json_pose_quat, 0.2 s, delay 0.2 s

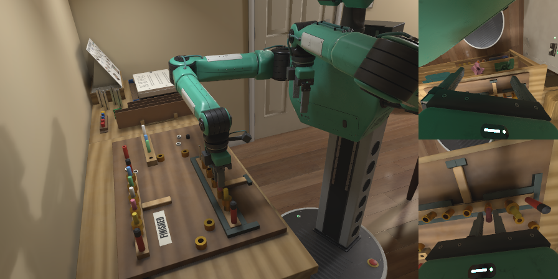R 558 -94 107, 0 0 -100, 35 94 0, 23. L 247 -37 294, -1 0 -100, 67 74 -1, 110. Base. Camera 1006 484 678, -51 -70 -50, -78 62 -8
{"right": {"position": [0.558, -0.094, 0.107], "rotation": [0.002, 0.177, 0.984, 0.002], "gripper": 0.023}, "left": {"position": [0.247, -0.037, 0.294], "rotation": [0.004, -0.358, -0.934, 0.003], "gripper": 0.110}, "base": [0.000, 0.000, 0.000]}

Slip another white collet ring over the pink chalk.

{"right": {"position": [0.560, -0.100, 0.145], "rotation": [0.002, 0.189, 0.982, -0.002]}, "left": {"rotation": [0.004, -0.358, -0.934, 0.002]}}
